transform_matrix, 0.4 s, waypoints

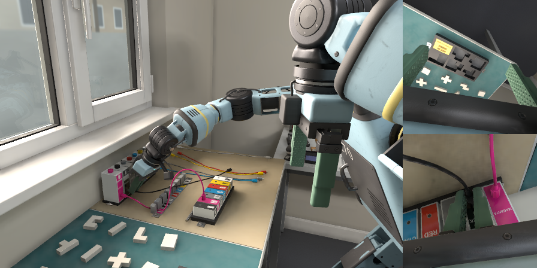R 741 -128 40, 51 -3 -86, 28 95 13, 11. L 331 349 340, 1 0 -100, 0 100 0, 110. Base. Camera 453 742 526, 7 -95 -31, -100 -8 1
right matrix: -0.813 0.279 0.511 0.741 0.306 0.952 -0.032 -0.128 -0.495 0.130 -0.859 0.040; gripper: 0.011
left matrix: -1.000 -0.003 0.007 0.331 -0.003 1.000 -0.001 0.349 -0.007 -0.001 -1.000 0.340; gripper: 0.110
base: 0.000 0.000 0.000

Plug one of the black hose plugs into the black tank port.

right matrix: -0.813 0.278 0.512 0.750 0.305 0.952 -0.033 -0.130 -0.496 0.130 -0.858 0.040; gripper: 0.000
left matrix: -1.000 -0.003 0.007 0.331 -0.003 1.000 -0.001 0.349 -0.007 -0.001 -1.000 0.341
